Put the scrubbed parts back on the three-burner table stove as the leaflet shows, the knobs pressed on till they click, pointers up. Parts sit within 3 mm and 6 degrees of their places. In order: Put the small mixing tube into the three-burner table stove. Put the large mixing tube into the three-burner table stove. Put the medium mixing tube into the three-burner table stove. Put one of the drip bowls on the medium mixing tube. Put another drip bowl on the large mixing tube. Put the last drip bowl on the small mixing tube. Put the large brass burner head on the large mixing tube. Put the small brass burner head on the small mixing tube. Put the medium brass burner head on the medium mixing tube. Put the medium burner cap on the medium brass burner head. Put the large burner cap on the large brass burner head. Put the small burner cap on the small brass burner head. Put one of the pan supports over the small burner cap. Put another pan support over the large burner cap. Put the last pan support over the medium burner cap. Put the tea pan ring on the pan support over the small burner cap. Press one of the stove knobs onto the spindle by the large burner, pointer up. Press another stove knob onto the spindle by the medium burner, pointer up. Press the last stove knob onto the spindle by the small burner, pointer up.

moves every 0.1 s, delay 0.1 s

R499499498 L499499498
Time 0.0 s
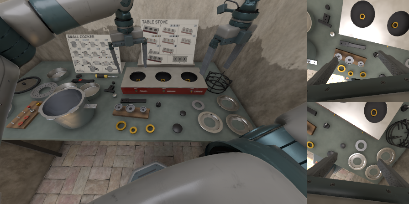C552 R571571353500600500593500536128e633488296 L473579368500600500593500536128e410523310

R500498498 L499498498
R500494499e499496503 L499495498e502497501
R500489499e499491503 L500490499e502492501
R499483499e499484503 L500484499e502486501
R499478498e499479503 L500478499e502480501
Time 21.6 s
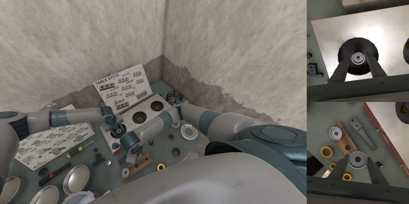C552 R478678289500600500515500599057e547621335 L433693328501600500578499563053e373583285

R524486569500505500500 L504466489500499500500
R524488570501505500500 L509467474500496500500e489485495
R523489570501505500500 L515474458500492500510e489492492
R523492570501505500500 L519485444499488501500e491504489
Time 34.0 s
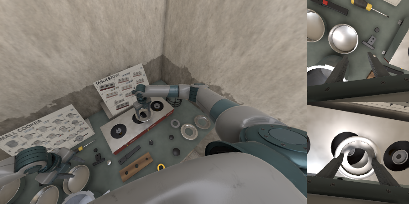C552 R477683360501600499578500563090e558605348 L394667261500600501536499593062e340569200

R485505495
hold
R499500499
hold
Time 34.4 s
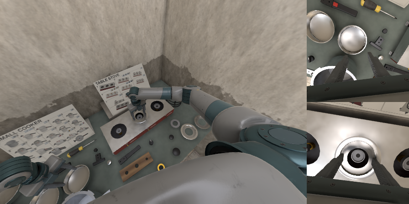C552 R471685359501600500578500563090e554607347 L390666255500600500536500593062e340566195

hold
hold
hold
R502499499 L502499499
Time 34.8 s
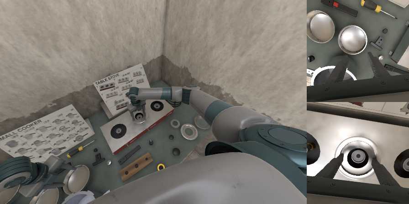C552 R471685359500600500578500563090e554607347 L390666255500600500536500593062e340566195

R503499500
hold
L502499499
hold
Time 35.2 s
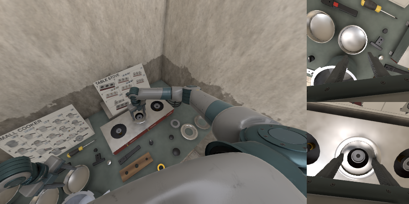C552 R471685359500600500578500563090e555607347 L390666255500600500536500593062e340566195

hold
R501507499e498500500
R501515500
R501520500
R502519500
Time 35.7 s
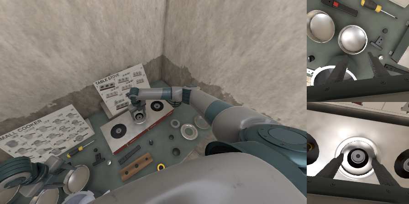C552 R471688359500600500578500563090e554607347 L390666255500600500536500593062e340566195

R502512500
R502506500501500501490
R501501500501501501490
R501499499500501500490
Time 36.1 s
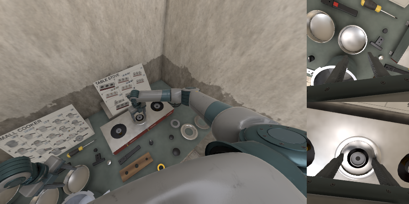C552 R471692359500600500578500563080e554609346 L390666255500600500536500593062e340566195

R501498499500500500500
R501497499
R501492500
R504485500
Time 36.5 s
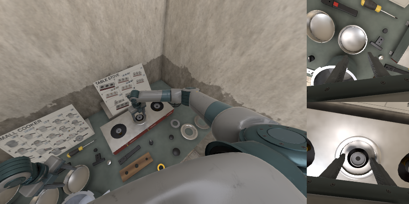C552 R471692359500600500578500563080e554609346 L390666255500600500536500593062e340566195

R513475499500500500497
R527468499500500500497
R546472499
R562482499
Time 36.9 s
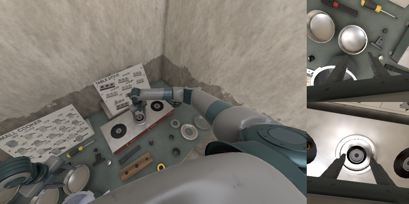C552 R474686359500600500578500563077e558606347 L391666255500600500536500593062e340566195

R573491498e568488496
R578496498e571487492
R579498498499500500503e571485488
R579500498e570484485
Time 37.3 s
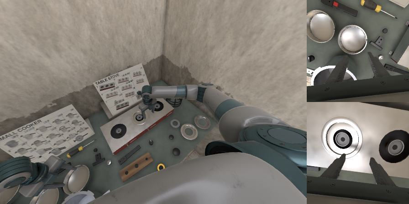C552 R497682359500600500578500563077e583602346 L390666255500600500536500593062e340566195

R579501498
R580501498
R580501499
R579501499
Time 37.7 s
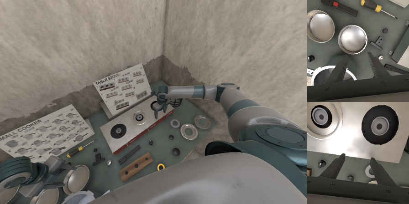C552 R521682359500600500578500563080e605596340 L390666255500600500536500593062e340566195

R579503498
R579504498
R579507498e552471469
R578508499
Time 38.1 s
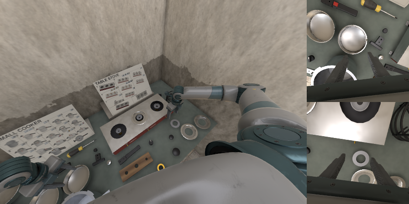C552 R545683359500600500578500563080e623588330 L390666255500600500536500593062e340566195

R578510498
R578511498
R579511498
R579511499
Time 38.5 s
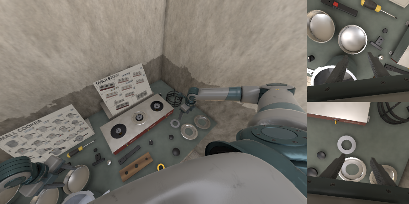C552 R569687359500600499578501563080e636579320 L390666255500600500536500593062e339566195

R578511499
R578512499
R576516498
R572521499
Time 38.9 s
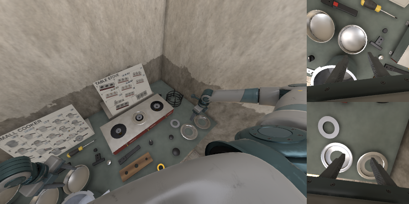C552 R593691359500600499578501563080e644572312 L390666255500600500536500593062e339566195

R556528499
R539532499
R521525499
hold
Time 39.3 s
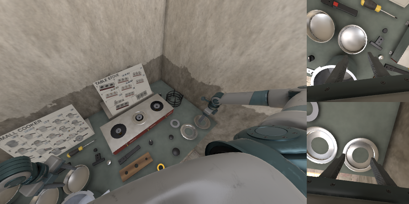C552 R610699359500600499578501563080e645573310 L390666255500600500536500593062e339566195

R504505499
hold
hold
R500499499
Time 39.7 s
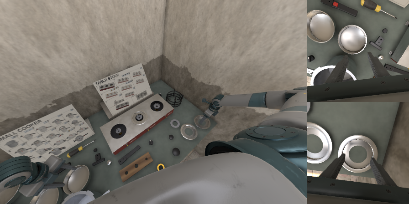C552 R612702359500600499578501563080e645574310 L390666255500600500536500593062e339566195

hold
hold
R498499499
R498499499
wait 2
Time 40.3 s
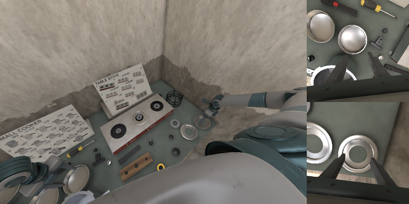C552 R611702359500600499578500563080e645574310 L390666255500600500536500593062e339566195

hold
R500509500501500500500
R500519501
R500525500e490516509
R499524500
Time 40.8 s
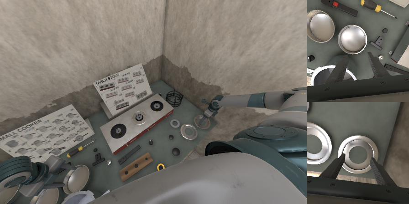C552 R611705360500600500578500563080e644577311 L390666255500600500536500593062e339566195

R500518500
R500511500
R500506498
R500502499500500500515
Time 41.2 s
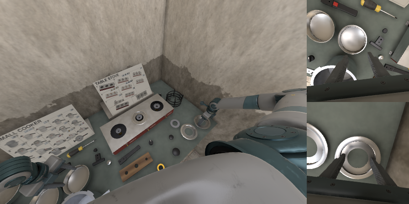C552 R611711360500600500578500563080e642579313 L390666255500600500536500593062e339566195

R500500499
R500498499
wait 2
R500497499
R500494499
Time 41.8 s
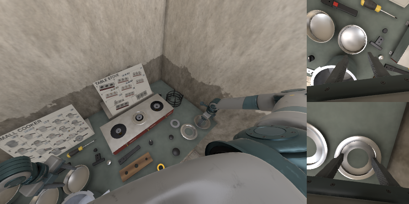C552 R611711360500600500578500563090e642579313 L390666255500600500536500593062e339566195

R499482499
R497468500
R487453503
R474447506
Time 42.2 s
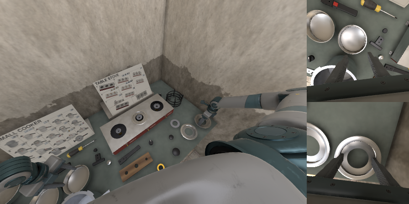C552 R610704360500600500578500563090e644575311 L390666255500600500536500593062e339566195

R457452512
R444462516
R434473519
R430478521
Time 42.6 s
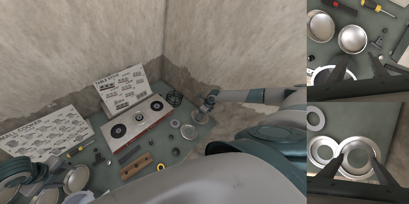C552 R595691365500600500578500563090e643574314 L390666255500600500536500593062e339566195

R428481520
R428482521e466521534
R428484520e461522536
R427487521e457522537
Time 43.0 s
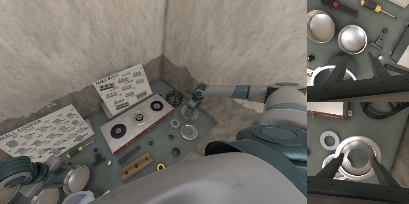C552 R573686371500600500578500563090e633580324 L390666255500600500536500593062e339566195

R427490521e453522537
R426493521e448523537
R426495521e445521536
R426497521
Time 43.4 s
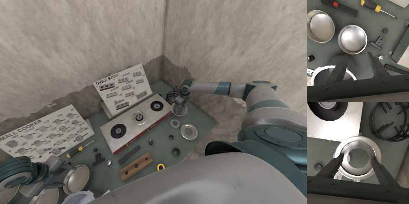C552 R550684377500600500578500563090e618587335 L390666255500600500536500593062e339566195

R426497521
R426497521
R426498521
R428499521
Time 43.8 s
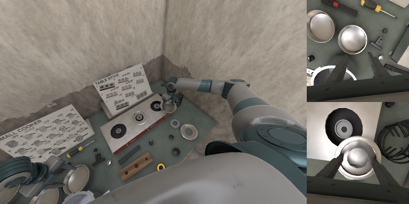C552 R527683384500600500578500563090e599593344 L390666255500600500536500593062e340566195

R438503517
R450506514
R469506508501500500500
R484504504
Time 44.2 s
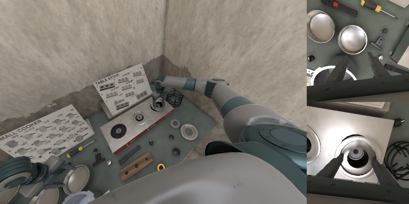C552 R510685389500600499578500563090e583597349 L390666255500600500536500593062e340566194

hold
hold
hold
hold
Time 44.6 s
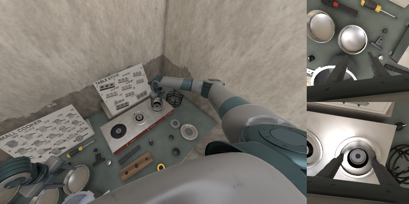C552 R508685389500600500578500563090e581597349 L390666255500600500536500593062e340566194

hold
hold
R502499499
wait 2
R502499499
hold
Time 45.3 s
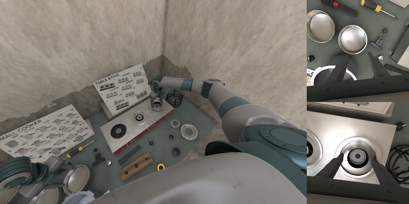C552 R509685389500600500578500563090e581597349 L390666255500600500536500593062e340566195

hold
R501507499
R501515499
R501520499
R501519499
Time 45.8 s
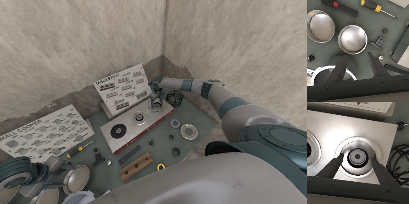C552 R509689389500600500578500563090e580599348 L390666255500600500536500593062e340566195

R501513500e494503500
R501506499500500500490
R501501500500500500490
R501498499500500500497
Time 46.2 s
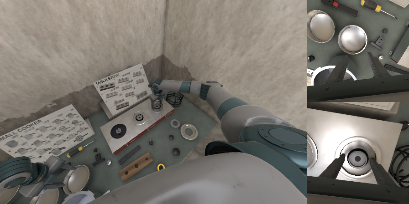C552 R509692389500600500578500563080e579600348 L390666255500600500536500593062e340566194

hold
R501497499
R501492500
R503484498
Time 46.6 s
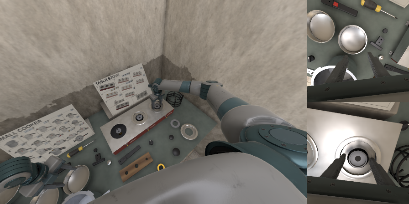C552 R509692389500600500578500563077e579599348 L390666255500600500536500593062e340566195

R511474492
R522469483
R536474471
R548483462500500500503
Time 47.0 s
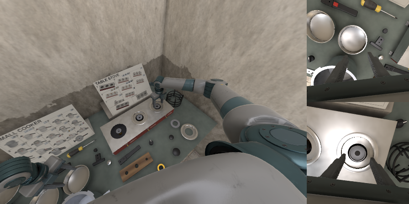C552 R514684386500600501578499563077e588595348 L390666255500600500536500593062e340566194

R555492456
R558497454
R559500453e559487472
R559502453e557485470
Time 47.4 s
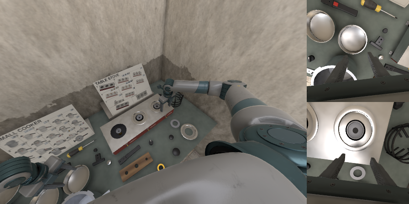C552 R531682373500600501578499563080e607593340 L390666255500600500536500593062e340566195

R559505452e555484468
R558509452e552484466
R558513453
R557515453
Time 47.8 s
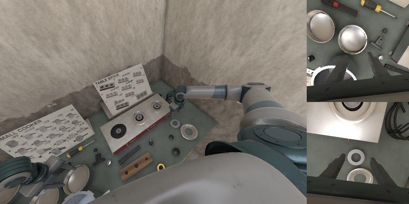C552 R549685358500600501578499563080e624588330 L390666255500600500536500593062e340566195

R557517454
R556519454
R555524456
R551529460
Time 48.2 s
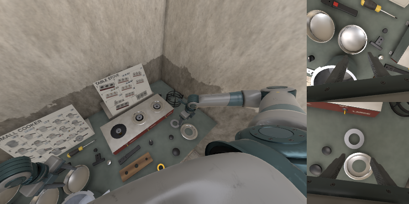C552 R566691345500600501578499563080e636583319 L390666255500600500536500593062e339566195

R539533468
R526534478
R514525488
hold
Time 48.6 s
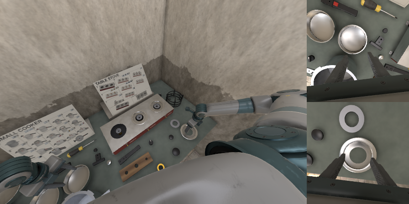C552 R576701337500600500578500563080e640583314 L390666255500600500536500593062e339566195

hold
hold
hold
hold
R500510499
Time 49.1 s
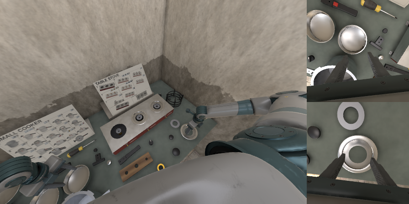C552 R577702336500600500578500563080e640583314 L390666255500600500536500593062e339566195

R500519500
R500525500
R500524500
R500518499
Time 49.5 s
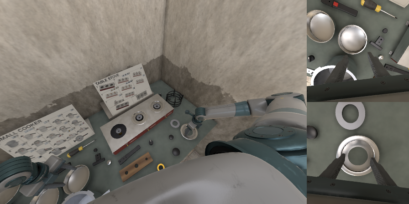C552 R577708337500600500578500563080e639586314 L390666255500600500536500593062e339566195

R500512499
hold
R500502499500500500515
R500500499
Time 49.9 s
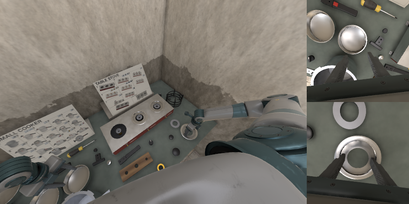C552 R577712337500600500578500563085e637589314 L390666255500600500536500593062e339566195

R500499499
hold
R500498500
hold
R500494500
R500482499
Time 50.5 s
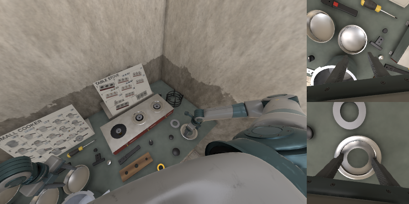C552 R577712337500600500578500563090e637589314 L390666255500600500536500593062e339566195

R498467499
R487454498e507478504
R472448497
R454454496
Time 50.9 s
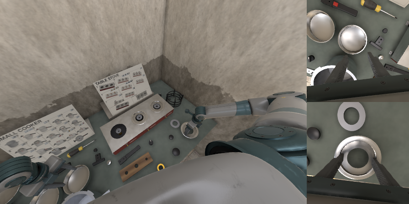C552 R574700336500600500578500563090e639583315 L390666255500600500536500593062e339566195

R440464496
R430475496
R426481496
R424484496
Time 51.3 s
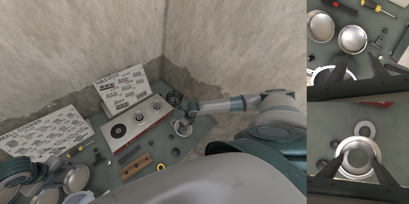C552 R554690335500600500578500563090e631589322 L390666255500600500536500593062e339566195

R424484496e446534533
R424485495e440531534
R424485495
R424487495
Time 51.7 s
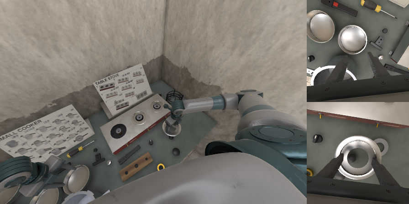C552 R530686334500600500578500563090e613600332 L390666255500600500536500593062e340566195

R424489496
R423491496
R423492495500500501500
R423494495e423518516
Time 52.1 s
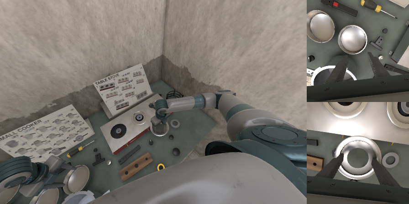C552 R507683333501600500578500563090e591608339 L390666255500600500536500593062e340566195

R423496495e423514513
R423497496
R423498495
R423498496
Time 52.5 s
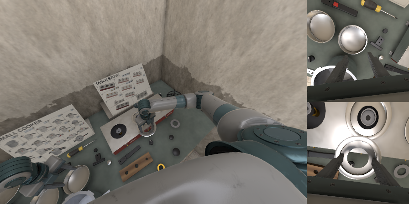C552 R483683331501600499578500563090e567613343 L390666255500600500536500593062e340566195

R423498495
R424498495
R424498495e423498492
R424499496e424495489
